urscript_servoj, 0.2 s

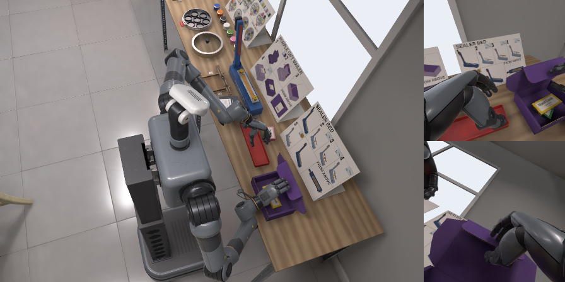R joints 1 36 -49 86 -117 -50 154, 510 -81 975, 88 26 -40, 41 1 91, 33, tips 17 21 123, 26 72 125, 6 70 125, -15 71 121. L joints 25 78 -67 125 12 -27 103, 482 147 1002, -1 -50 -86, -100 0 1, 54, tips 17 -11 124, 27 -81 125, 6 -82 125, -16 -82 121. Torso joints 818. Base. Camera -74 -574 2458, 20 47 -86, 96 -29 6
servoj([0.0199, 0.6238, -0.8527, 1.4938, -2.0355, -0.8789, 2.6838]) # right
rq_move(167) # right
set_thumb([0.017, 0.021, 0.123]) # right
set_index([0.026, 0.072, 0.125]) # right
set_middle([0.006, 0.070, 0.125]) # right
set_ring([-0.015, 0.071, 0.121]) # right
servoj([0.4382, 1.3607, -1.1658, 2.1790, 0.2026, -0.4686, 1.7936]) # left
rq_move(112) # left
set_thumb([0.017, -0.011, 0.124]) # left
set_index([0.027, -0.081, 0.125]) # left
set_middle([0.006, -0.082, 0.125]) # left
set_ring([-0.016, -0.082, 0.121]) # left
set_torso([0.818])
set_base([0.000, 0.000, 0.0000])

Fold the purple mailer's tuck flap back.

servoj([0.0050, 0.6438, -0.8396, 1.5314, -2.0056, -0.8461, 2.6658]) # right
rq_move(170) # right
set_middle([0.006, 0.069, 0.125]) # right
set_ring([-0.014, 0.068, 0.120]) # right
servoj([0.4685, 1.3584, -1.1820, 2.1689, 0.2335, -0.4588, 1.7706]) # left
rq_move(124) # left
set_thumb([0.017, -0.015, 0.124]) # left
set_index([0.027, -0.078, 0.125]) # left
set_middle([0.006, -0.078, 0.125]) # left
set_ring([-0.015, -0.078, 0.121]) # left
set_base([0.000, 0.000, 0.0001])
